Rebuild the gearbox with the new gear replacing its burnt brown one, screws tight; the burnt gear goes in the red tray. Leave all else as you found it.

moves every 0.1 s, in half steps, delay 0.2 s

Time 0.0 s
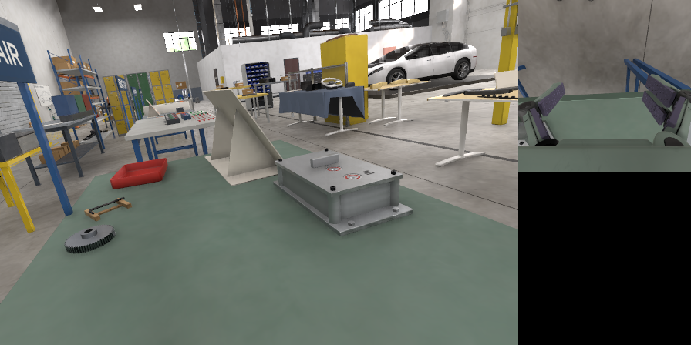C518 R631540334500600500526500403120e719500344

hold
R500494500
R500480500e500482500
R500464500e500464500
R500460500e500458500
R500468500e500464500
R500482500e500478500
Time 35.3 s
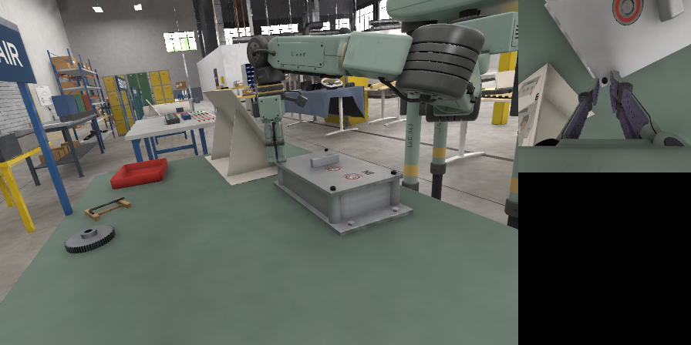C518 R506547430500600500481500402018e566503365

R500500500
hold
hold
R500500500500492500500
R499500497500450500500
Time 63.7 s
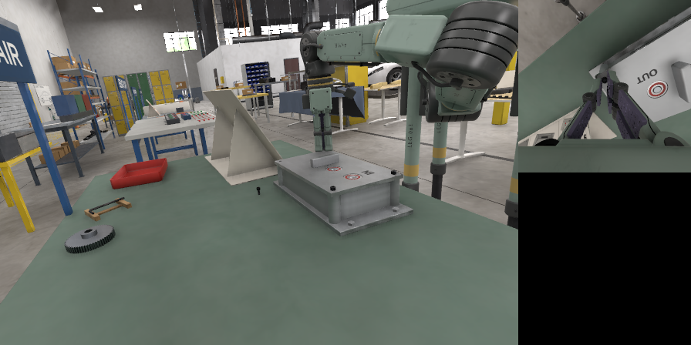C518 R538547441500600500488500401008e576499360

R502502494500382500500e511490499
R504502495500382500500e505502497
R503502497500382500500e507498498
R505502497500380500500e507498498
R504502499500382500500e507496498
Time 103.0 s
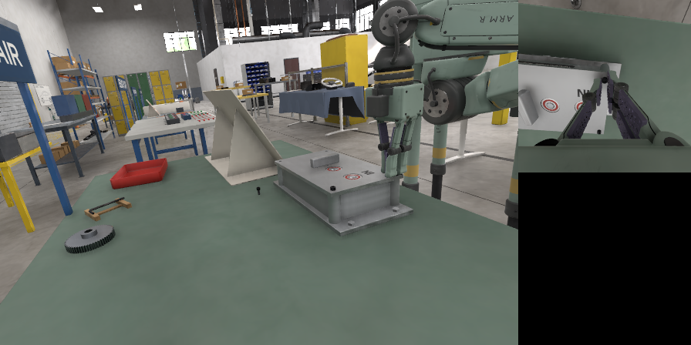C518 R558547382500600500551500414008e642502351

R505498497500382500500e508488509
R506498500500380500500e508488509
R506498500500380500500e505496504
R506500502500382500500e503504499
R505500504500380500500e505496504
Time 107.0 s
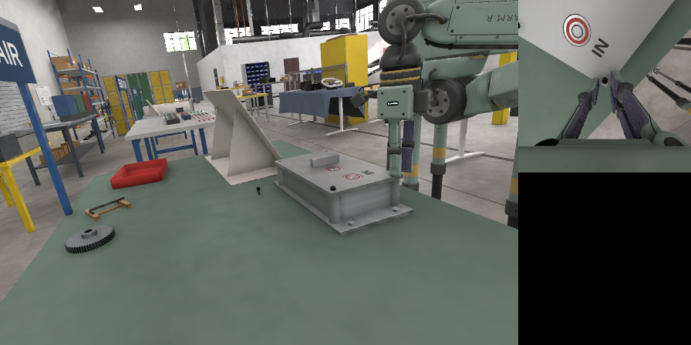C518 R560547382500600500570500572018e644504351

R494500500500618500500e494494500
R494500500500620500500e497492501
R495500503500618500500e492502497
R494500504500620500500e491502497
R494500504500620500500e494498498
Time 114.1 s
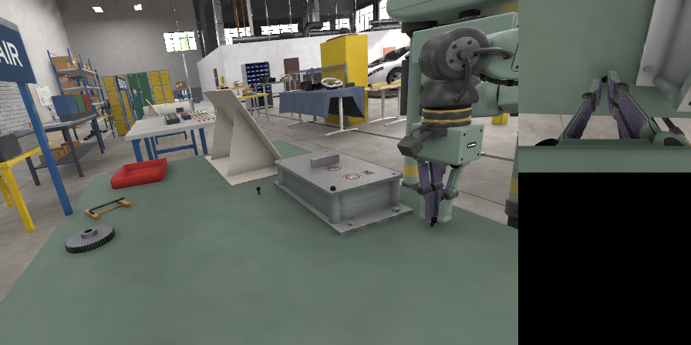C518 R569562361500600501464499593009e658515354

hold
hold
R500500500
hold
R500498500500500500510
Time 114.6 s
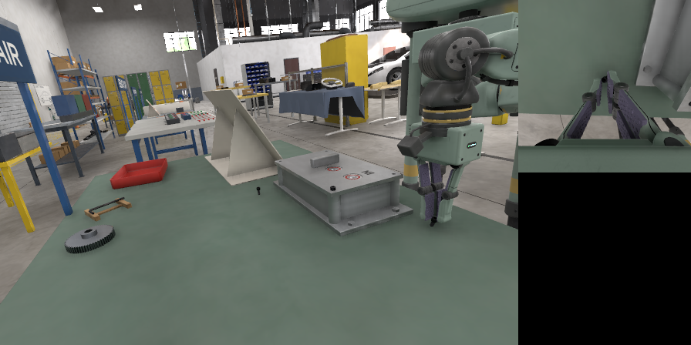C518 R569562361500600501464499593008e658515354

hold
hold
hold
hold
hold
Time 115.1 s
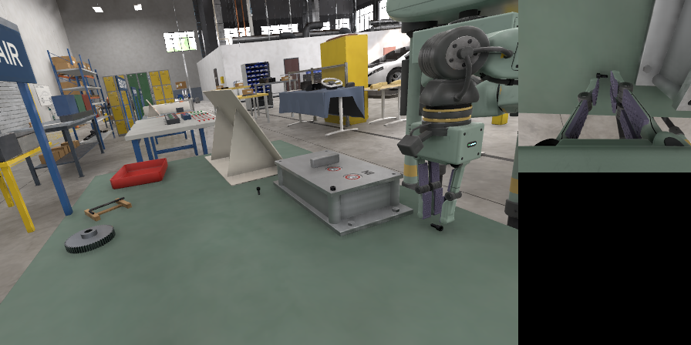C518 R569562361500600501464499593018e658515354

hold
hold
hold
hold
hold
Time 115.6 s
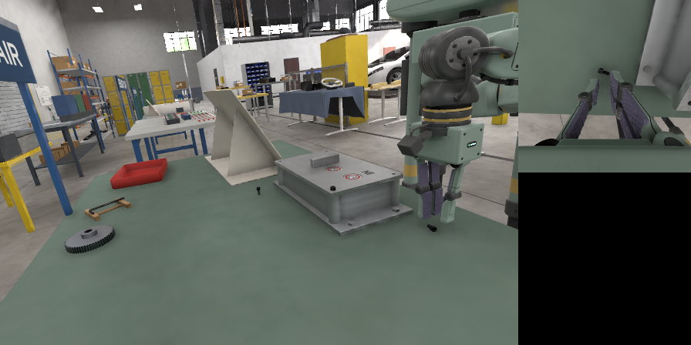C518 R569562361500600501464499593018e658515354

hold
hold
R500474500500524500500e499476504
R497448501500552500500e496454507
R489440502498580499500e487444506
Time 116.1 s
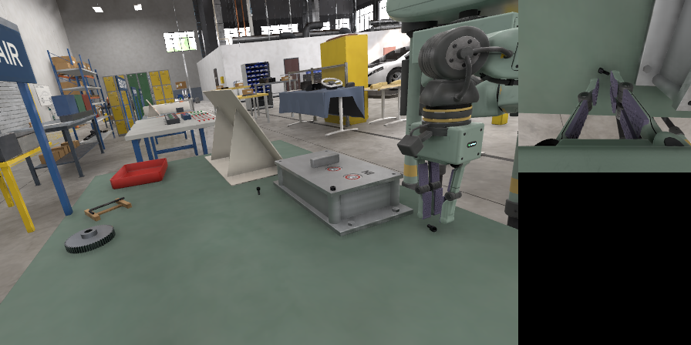C518 R569562361500600501464499593018e658515354

R480444504500604500500e475460498
R468450508500612500500e464462494
R456458511500614500500e450478485
R449468513500614500500e444480485
R443478512500616500500e438488483
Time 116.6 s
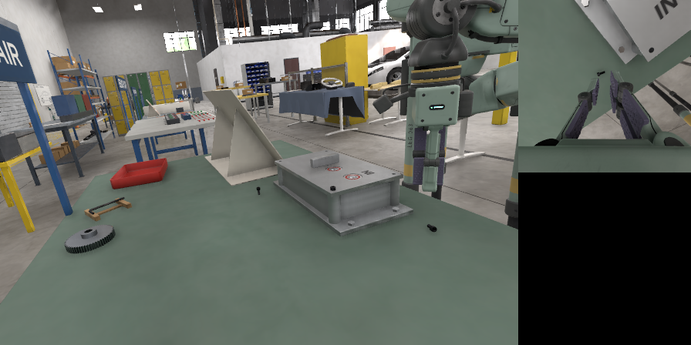C518 R563546363500600500550500587018e653503355

R440486516500616500500e434494482
R440494516500614500500e436494485
R441498514500612500500e434508484
R441500514499612502500e436500491
R441500514499612502500e439500494
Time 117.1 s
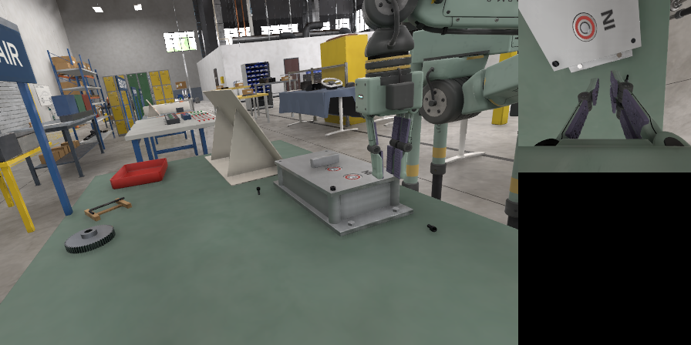C518 R547542367501600500600499495018e635500350

R440498516499614502500e434502495
R440502516500614500500e437498498
R441502514500610500500e439504499
R456506511499590502500e453518497
R477512507499560502500
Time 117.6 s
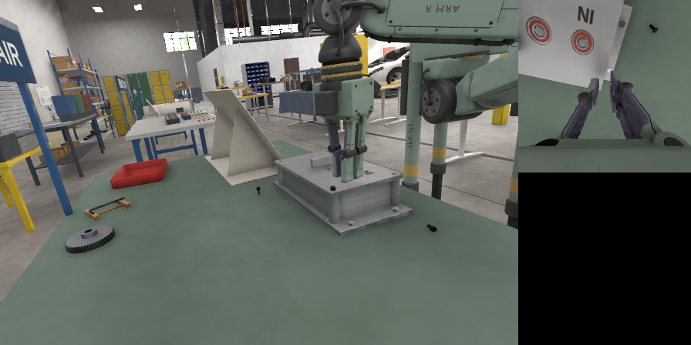C518 R531542371501600500543500410018e618500348

R489510502499532502500
R496504501
hold
R500500500500500500500
hold
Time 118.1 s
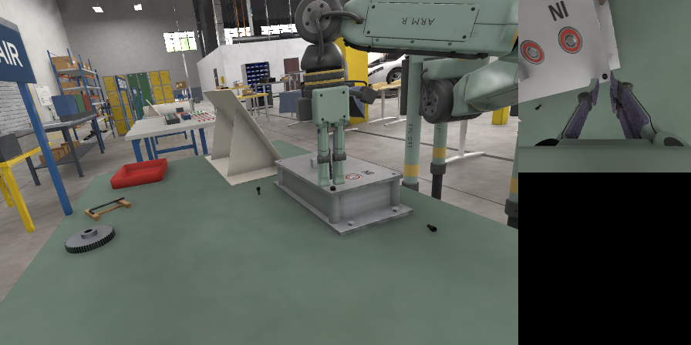C518 R526544372500600500506500400018e610504348

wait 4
R500510500
R500520500
R500518500
R500510500500500500481
hold
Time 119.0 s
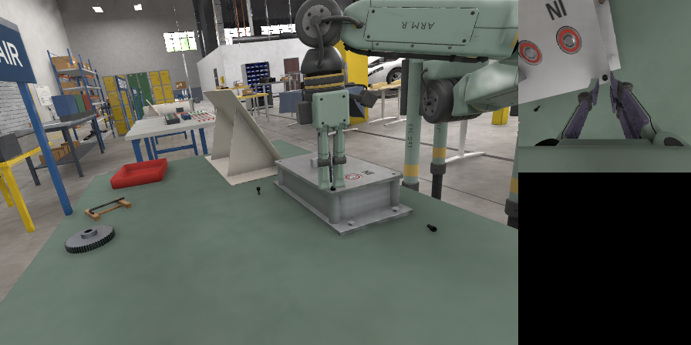C518 R526546372500600500506500400018e610505347

R500502500
hold
hold
hold
R500500500500492500500
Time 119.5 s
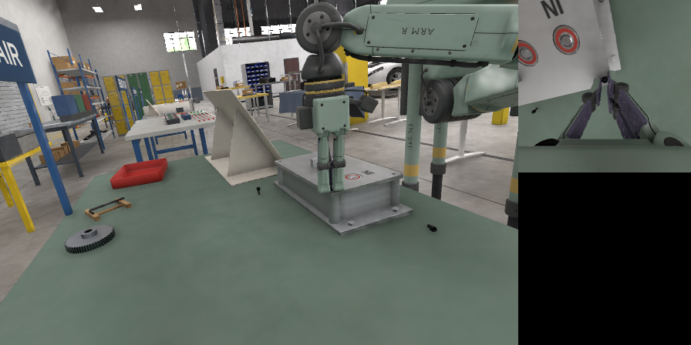C518 R526547372500600500506500400009e610506347

R501500498500450500500
R501500496500406500500
R504500495500386500500
R506500496500384500500
R505500497500382500500
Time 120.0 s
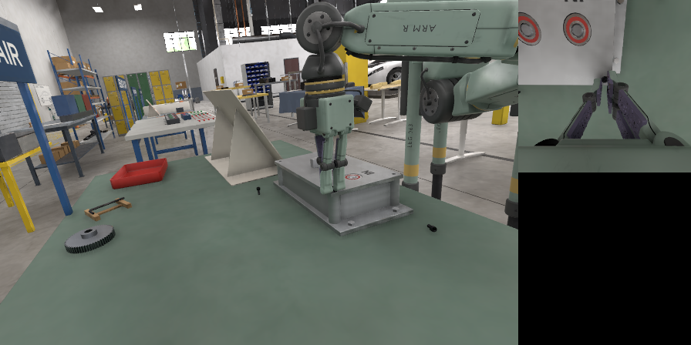C518 R526547371500600500542500409008e611503348

R507500498500380500500
R506500500500380500500e511482506
R506500500500384500500
R506500502502382501500e506502500
R505502504502378501500e506500500
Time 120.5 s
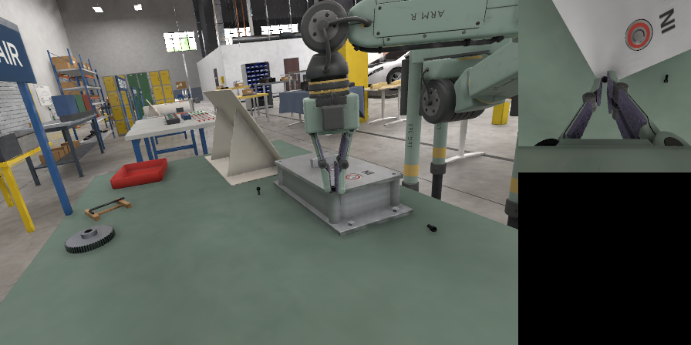C518 R527547370500600499599500487008e615495350

R504502506502380501500e501506498
R504502506500380500500e504496501
R502502507500380500500e500502500
R500502506500382500500e498504499
R500502506502384501500e499506497
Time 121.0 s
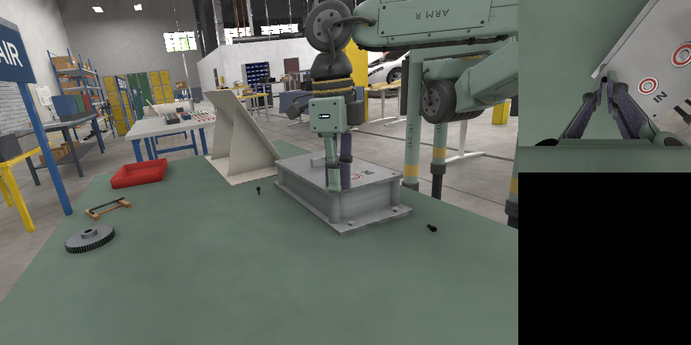C518 R529547371500600500544500590008e617494351

R498502506502384501500e500498500
R496502505500382500500e494500500
R496502505501382498500e492508497
R494502504502382501500e494502500
R495502503500382500500e494502500
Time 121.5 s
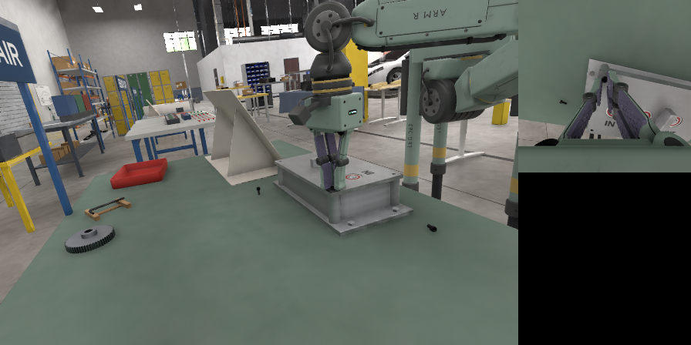C518 R529547373500600500439500579008e616494351

R494502500500380500500e494500500
R494502500500382500500e492508497
R494502498500382500500e496498501
R495502496502392501510
R499502497500430500500
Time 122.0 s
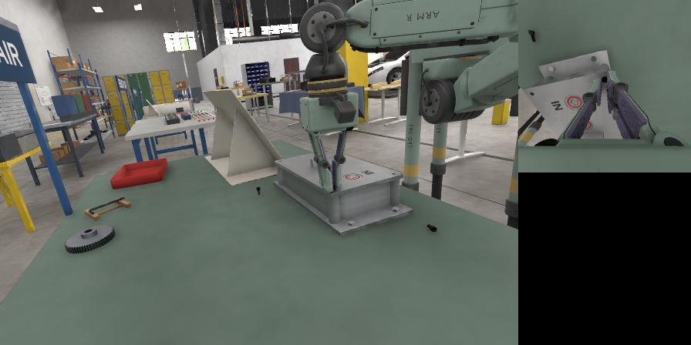C518 R527547374500600500402500478008e614495350

hold
hold
hold
R500500500502500501500
hold
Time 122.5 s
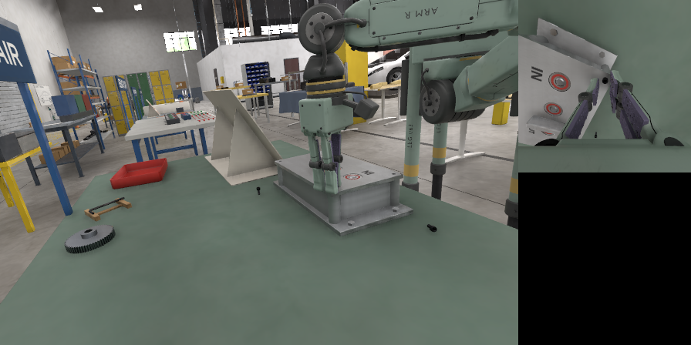C518 R526547373500600499426500432018e614491352

R498500499500500500500
hold
R499500502500508500500
R504500501500550500500
R506498502500594500500e494538485
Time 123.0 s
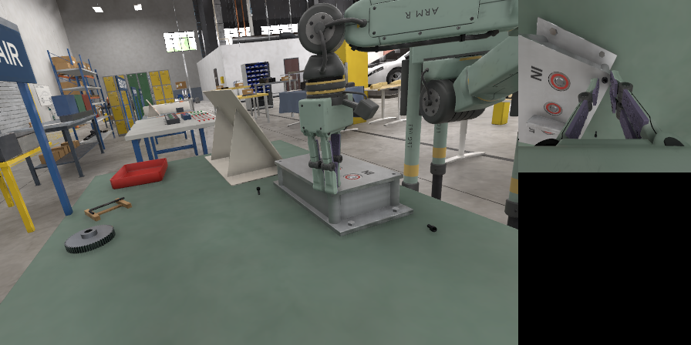C518 R526547373500600500426500432018e614491352

R506500502500616500500
R506500500498618499500
R507500498498616499500
R507500498500618500500
R506500496500620500500e503512497
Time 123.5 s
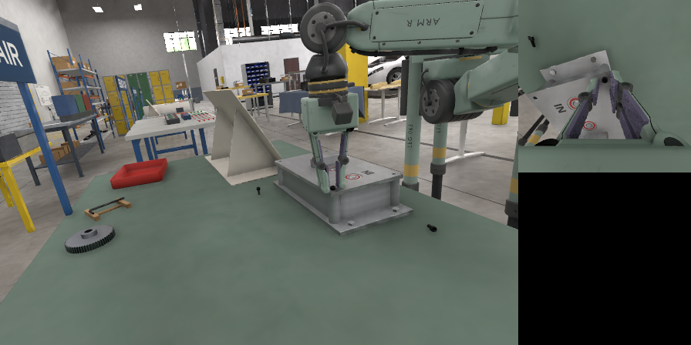C518 R527547373500600500400500508018e613500349

R504500495500618500500e506498500
R502500494500620500500e506492502
R502502494500620500500
R500500494500618500500e502498501
R498500493500618500500
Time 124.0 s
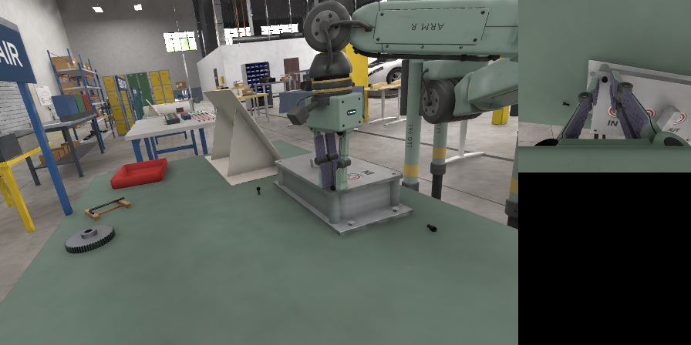C518 R529547373500600500453500588018e614503348

R498498493500618500500e499492502
R495502496500618500500e500498500
R495500496499620502500e497498501
R494500498500620500500e497496501
R494500498500616500500
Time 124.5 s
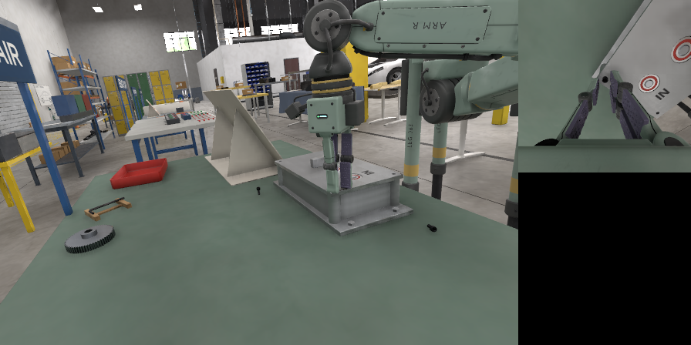C518 R528547371500600500559500581018e614503348

R494500500500616500500e496498501
R494502500500620500500
R495498503500618500500e497494501
R494500504500622500500e496496501
R496500505499616502500e494504500
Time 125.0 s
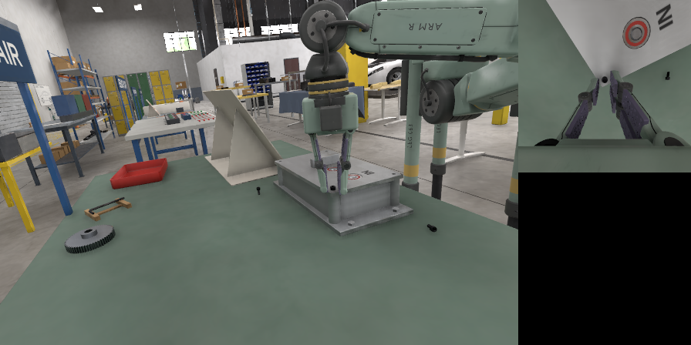C518 R527547370500600500596500471018e612504348

R496500507499616502500e497498501
R498500506500610500482e494502500
R499500504500570500500
R500502500500524500500
hold
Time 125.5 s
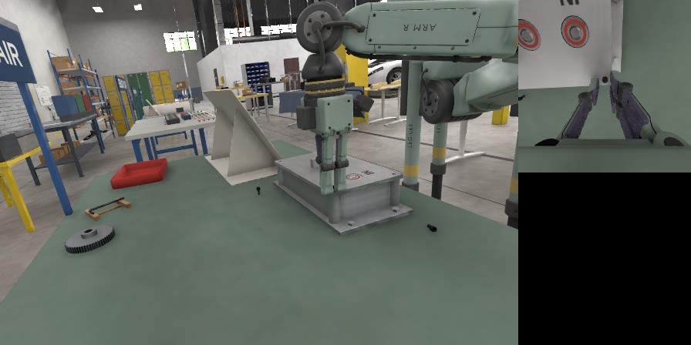C518 R526547372500600500517500401016e611504348

hold
hold
R500500500500492500500
R501500498500450500500
R501500496500406500500
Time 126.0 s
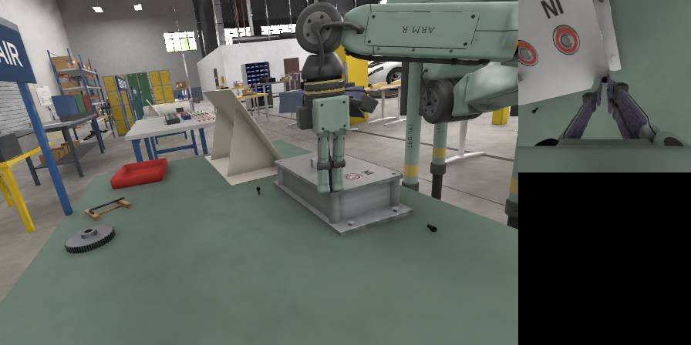C518 R526547372500600500506500400008e611505347

R504500495500384500500
R506500496500384500500
R505500497500382500500e514456515
R507500498500382500500e509474510
R506500500500380500500e509490503
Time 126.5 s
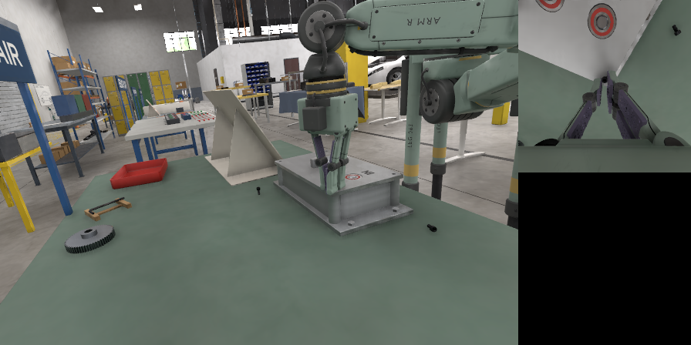C518 R526547371500600500577500436008e613498349

R506500500502380501500e503508497
R506500502502380501500e504500499
R505500504502380501500e503504499
R504500506500380500500e504496501
R504500506500382500500e503504499
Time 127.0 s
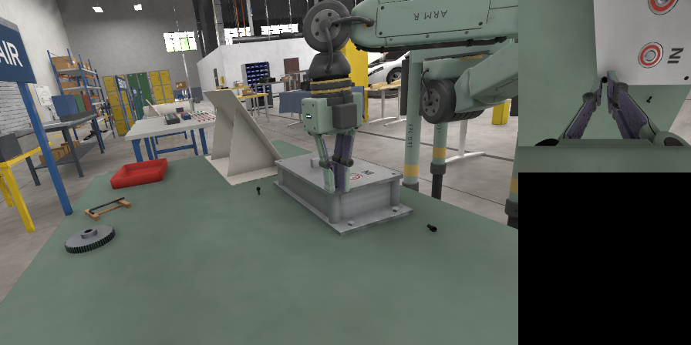C518 R528547370500600500591500541008e616494350

R503500505502382501500
R502500507502380501500e501494503
R500500506500382500500e497498501
R498500506500384500500e494508498
R496502505500382500500e494502500
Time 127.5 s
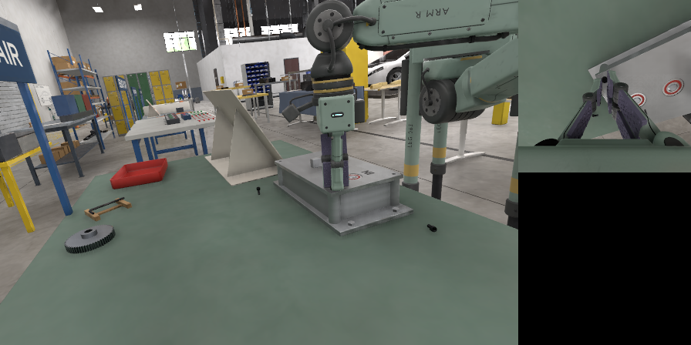C518 R529547372500600500501500600008e617493351

R496502505502380501500e494504498
R494502504502378501500e492508497
R495502503500380500500e492506497
R494502500500380500500e492502499
R494502500502380501500e494500500
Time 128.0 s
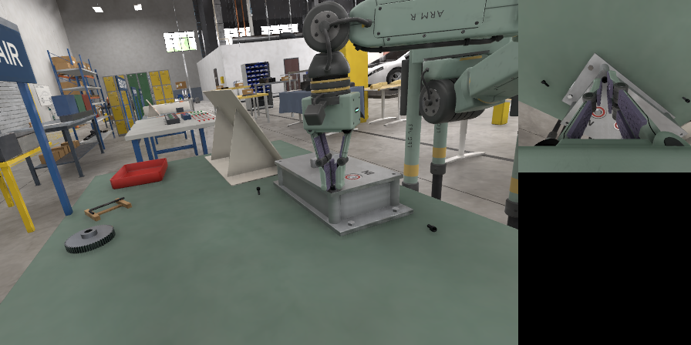C518 R528547373500600500417500555008e615494351

R494502498502382501500
R494502498500392500510e495496503
R499502497501434498500e491516495
R500502500500476500500
hold
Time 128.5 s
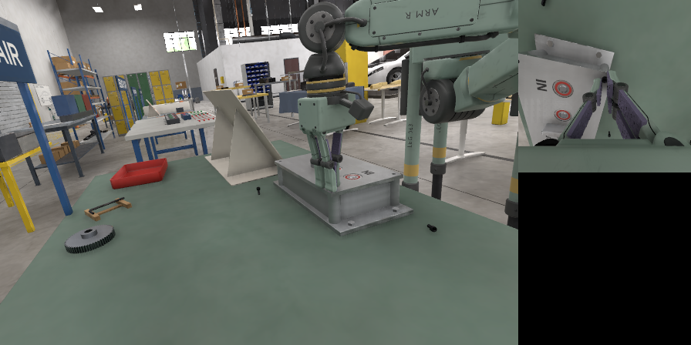C518 R526547373500600500420499441008e614493351

R500498500500500500500
hold
hold
hold
R504500501500550500500
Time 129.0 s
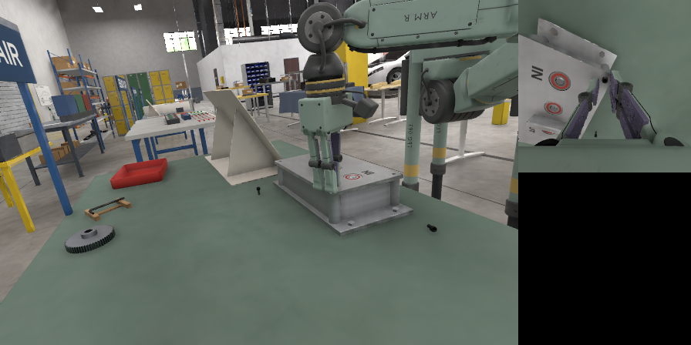C518 R526547373500600500426500432018e613494351

R506500502500600500500
R506502502500616500500
R506500502500620500500e494542487
R506500500500618500500e499530491
R505500497500620500500e503510497
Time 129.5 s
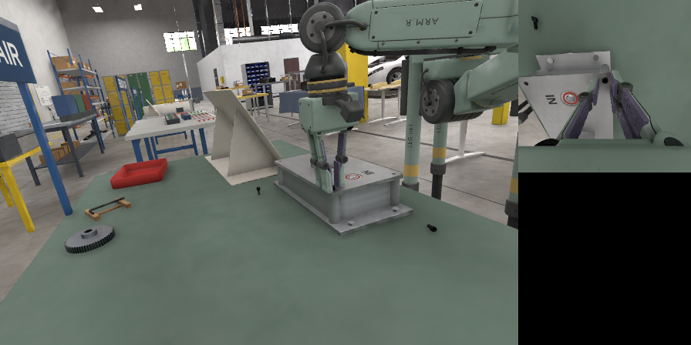C518 R527547373500600500401500485018e613500349

R506500496500618500500e506498500
R504500495500618500500e506492502
R502500494500618500500
R502500494500620500500e504500499
R500502494500616500500
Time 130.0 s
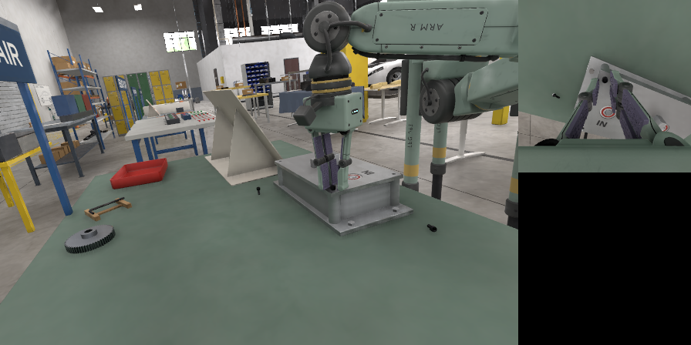C518 R529547373500600500443500582018e614503348

R500500494499618502500e504496501
R497500495500618500500e502498501
R497498495500620500500e499488504
R495500496500622500500e496498501
R495500496499620502500e497496501
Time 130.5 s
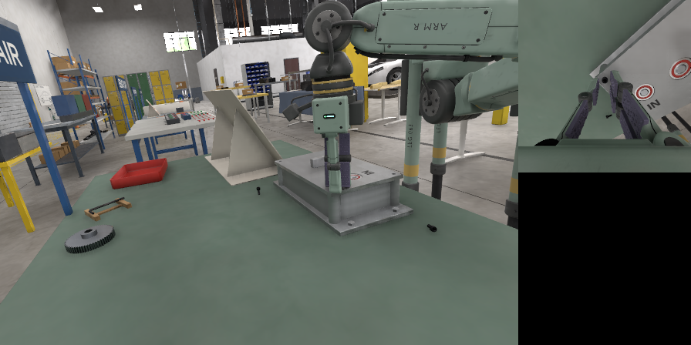C518 R529547371500600500549500587018e614504347

R492502497500616500500e496498501
R494500498500618500500e491514497
R493500502500620500500e494500500
R493500502500620500500
R494500504500620500500e495494503
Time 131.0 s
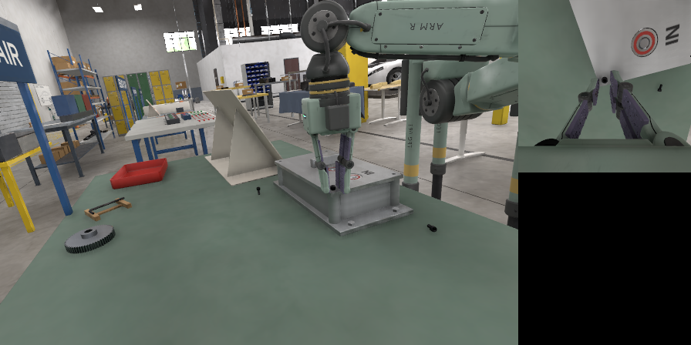C518 R527547370500600500600500493018e613504347

R496502505499618502500e497492503
R498498506499616502500
R498498506500608500482
R499502504500568500500
R499502502500524500500
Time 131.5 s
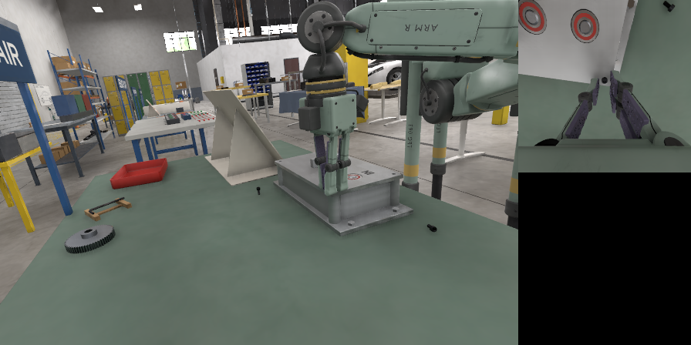C518 R526547372500600500536500407018e611504347

hold
hold
hold
R500498500500492500500
R501498498500450500500
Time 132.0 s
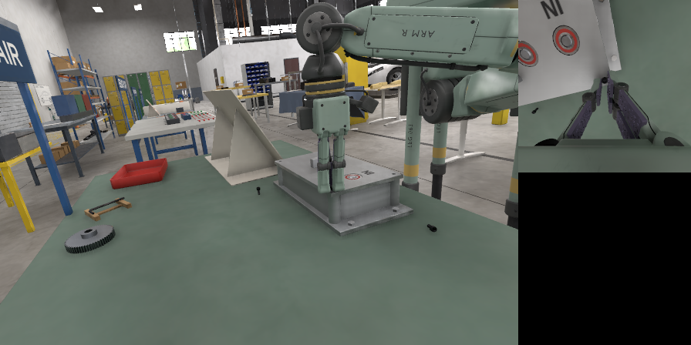C518 R526547372500600500506500400008e610507347

R501498496500406500500
R504498495500386500500
R504500495500384500500
R506500496500380500500
R505500497500380500500e514454515
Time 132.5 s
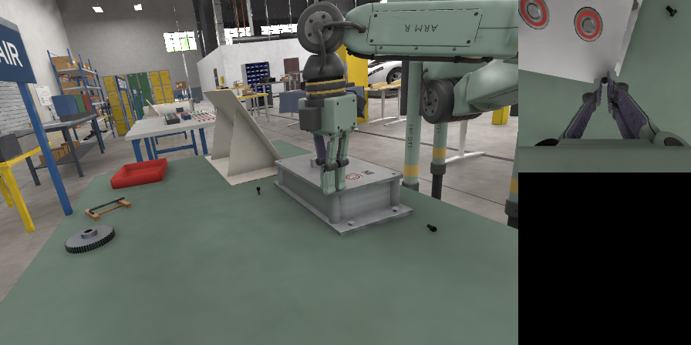C518 R526547371500600500560500420008e612503348

R506500500500382500500e513468511
R506500500500380500500e507490504
R506500502503382499500e504500499
R506500502502380501500e504500499
R505500504500382500500e504500499
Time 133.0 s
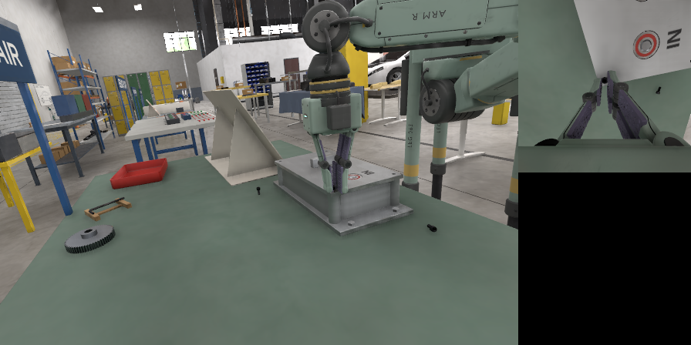C518 R527547370500600499600500509008e615495350

R504500506500382500500e502500501
R503500505500382500500e502498501
R502500507500384500500e502498501
R500500506500382500500e497498501
R500500506502380501500e497498501
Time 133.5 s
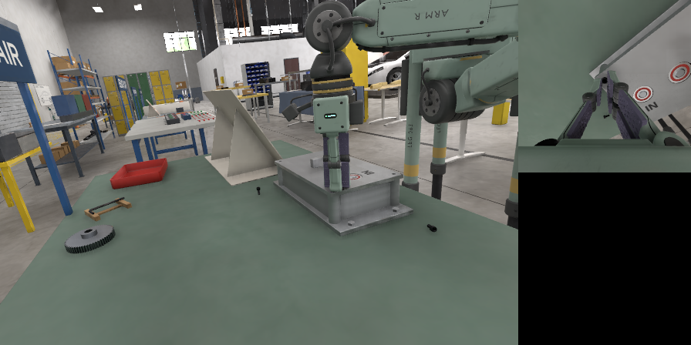C518 R529547372500600500524500597008e616494351

R498500506502380501500e496506499
R496500505500382500500e496500501
R496500505500382500500e492506497
R495500503502380501500e494498500
R495500503502382501500e494502500
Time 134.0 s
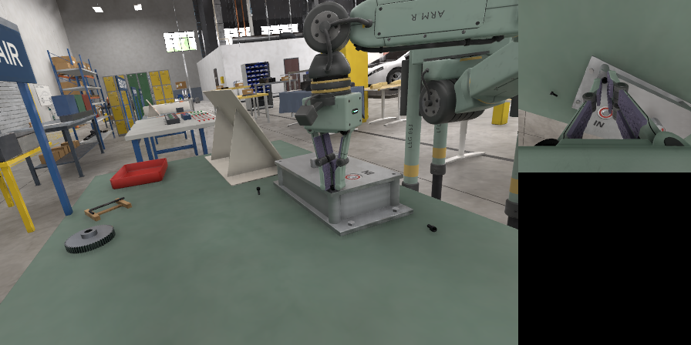C518 R528547373500600500430500572008e616494351

R494500500500384500500e495496503
R494500498500382500500e492504499
R494500498500388500510
R498500499500430500500e499492504
R500500500500476500500
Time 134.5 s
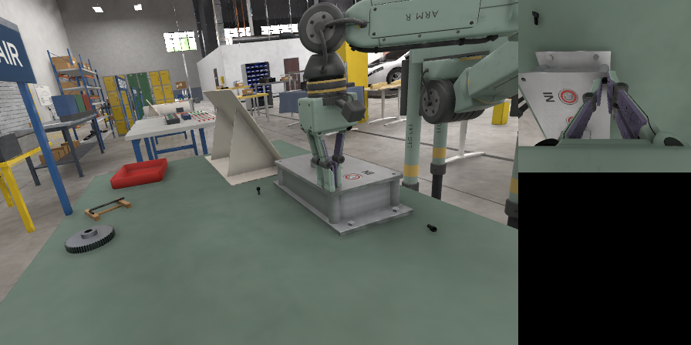C518 R527547373500600500405500469008e614494351

hold
hold
hold
R500500500500500500500
hold
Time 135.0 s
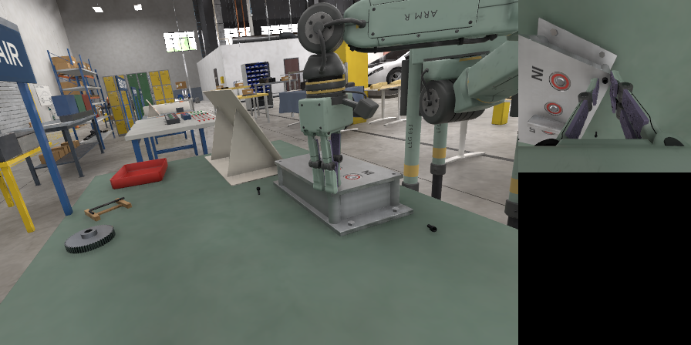C518 R526547373500600500426500433018e614493351

hold
R501500503500550500500
R505500504500600500500
R506500500500616500500
R506500500500618500500
R506500500500618500500
R507500498500620500500e502516494
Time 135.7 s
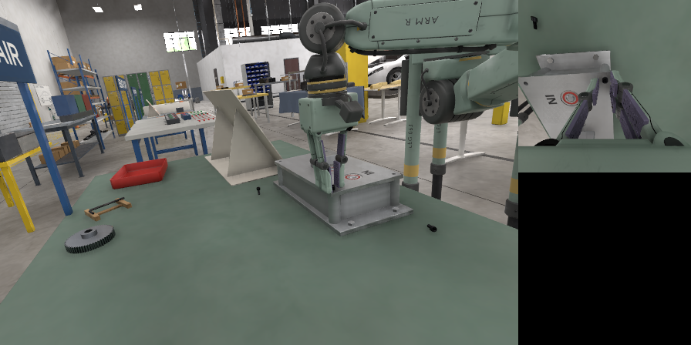C518 R527547373500600500401500485018e613499349

R506502496500616500500
R504500495500618500500e504496501
R502500494500618500500e506494502
R502498494500618500500e504496501
R500500494500618500500e503502499
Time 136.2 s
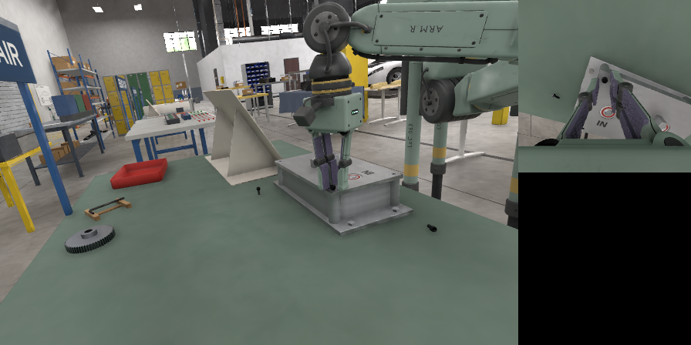C518 R529547373500600500444500583018e614504348

R498500493499618502500e501506498
R497502495499620502500e497498501
R497500495500618500500
R496500494500618500500e497494501
R495502496500618500500
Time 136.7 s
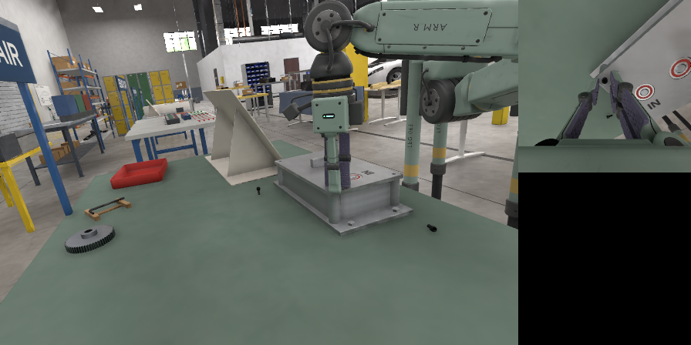C518 R529547371500600500540500592018e614504348

R494500498498618499500e495494503
R492500499500620500500e493496502
R493498502500618500500e496498501
R494500504499620502500e496498501
R494500504499620502500
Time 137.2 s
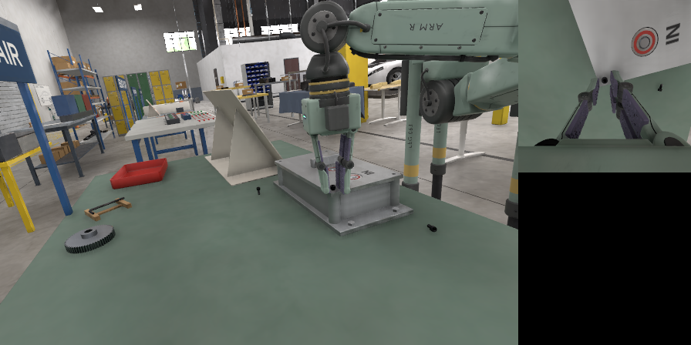C518 R527547370500600500600500503018e613503348

R496500505500620500500e496498501
R496502505500618500500e495494503
R498500506498612499482
R499500504500570500500
R500500500500524500500
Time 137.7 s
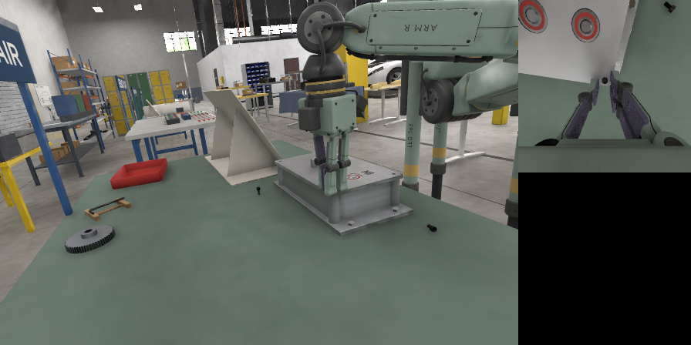C518 R526547371500600500537500407018e611503348

R500500500500504500500
hold
hold
R500498500500492500500
R501498498500450500500
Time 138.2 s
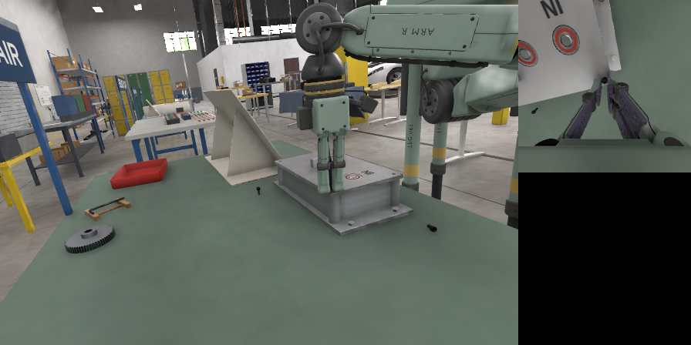C518 R526547372500600500506500400008e610506347

R501498496500406500500
R504498495500386500500
R504498495500380500500
R505498497500382500500
R507498498500382500500
